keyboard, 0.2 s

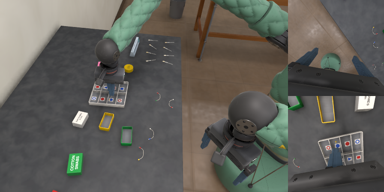R -109 666 637, 0 100 0, -100 0 7, 0. L 228 535 266, 0 100 0, -54 0 84, 110. Camera 721, 3 73 68, 100 -4 0

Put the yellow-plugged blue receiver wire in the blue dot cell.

L> a1
